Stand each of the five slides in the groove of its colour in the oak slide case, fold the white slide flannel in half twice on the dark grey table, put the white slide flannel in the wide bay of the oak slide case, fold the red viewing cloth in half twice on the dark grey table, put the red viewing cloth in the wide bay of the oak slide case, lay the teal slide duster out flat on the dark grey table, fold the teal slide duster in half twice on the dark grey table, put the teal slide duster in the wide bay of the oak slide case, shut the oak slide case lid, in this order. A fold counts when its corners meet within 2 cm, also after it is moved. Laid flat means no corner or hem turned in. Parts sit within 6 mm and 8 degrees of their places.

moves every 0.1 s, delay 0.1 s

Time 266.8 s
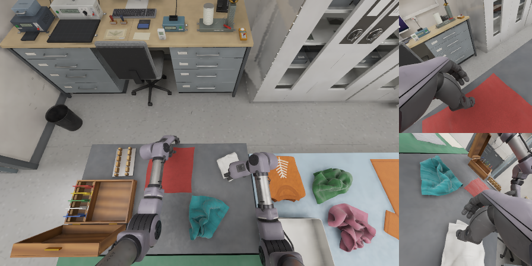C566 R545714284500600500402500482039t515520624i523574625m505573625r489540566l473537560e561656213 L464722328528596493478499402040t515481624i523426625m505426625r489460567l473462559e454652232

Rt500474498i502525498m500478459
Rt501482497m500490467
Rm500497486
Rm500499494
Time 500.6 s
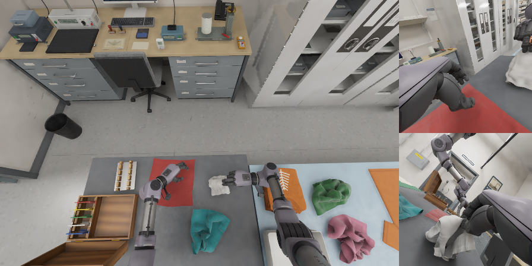C565 R537718274425566498434425498000t515542623i521555625m505553625r488543556l472540551e580649223 L480721287547588510462530413043t515482624i523424625m505424625r489460566l473463559e455652190

R512513500500500491500
R513513500500500491500
R513513501501500492500
R513512500501500492500
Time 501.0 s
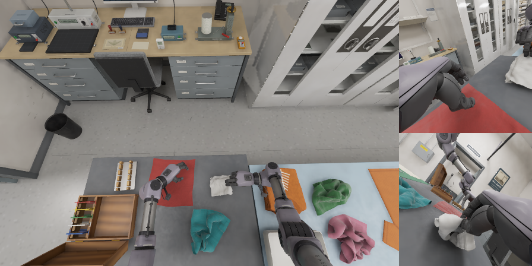C565 R543724274433574498426433498000t515542623i521555625m505553625r488543556l472540551e581649223 L480721287547588510462530413043t515482624i523424625m505424625r489460566l473463559e455652190

R512512500500500492500
R512511500500500493500
R512510501500500493500
R512509501500500493500
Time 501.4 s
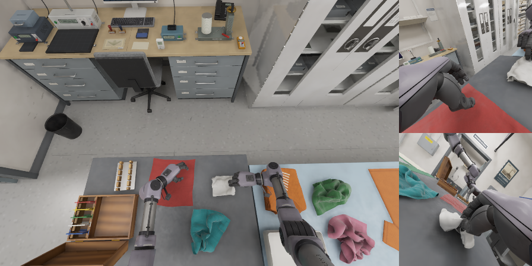C565 R549730274442581499419442498000t515542623i521555625m505553625r488543556l472540551e582648224 L480721287546588510462530413043t515482624i523424625m505424625r489460566l473463559e455652190

R510509500500500494500
R509508500500500494500
R509508501500500495500
R509507500500500495500
